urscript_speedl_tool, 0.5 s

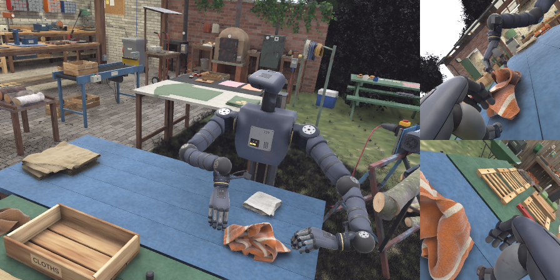R 110 747 987, 0 100 -6, -3 -6 -100, 40, tips 15 20 124, 21 75 125, 4 74 125, -13 75 121, -28 77 109. L 395 769 910, -63 76 12, 75 64 -14, 32, tips 15 -24 124, 21 -70 125, 4 -71 126, -12 -71 122, -27 -73 109. Base. Camera 1621, 3 38 93, 100 -9 0

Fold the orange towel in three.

speedl(in_tool([0.038, 0.008, 0.056, 0.06, -0.01, 0.20]), a=5) # right
rq_move(149) # right
set_thumb([0.000, 0.000, 0.000]) # right
set_index([0.000, 0.000, 0.000]) # right
set_middle([0.000, 0.000, 0.000]) # right
set_ring([0.000, 0.000, 0.000]) # right
set_little([0.000, 0.000, 0.000]) # right
speedl(in_tool([0.001, -0.008, 0.059, 0.06, 0.01, 0.03]), a=5) # left
rq_move(171) # left
set_thumb([0.000, 0.000, 0.000]) # left
set_index([0.000, 0.000, 0.000]) # left
set_middle([0.000, 0.000, 0.000]) # left
set_ring([0.000, 0.000, 0.000]) # left
set_little([0.000, 0.000, 0.000]) # left
set_base([0.000, 0.000, 0.000])
